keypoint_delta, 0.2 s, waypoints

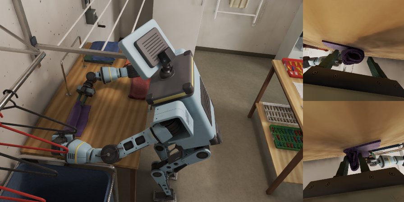R -430 1184 1193, -29 46 -84, 94 -1 -34, 29. L -454 1185 939, -8 48 88, -100 -1 -9, 88. Base. Camera 1994, 4 69 73, 100 -6 0

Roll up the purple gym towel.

R500500500504501499495501502 L501505521501500499501500499
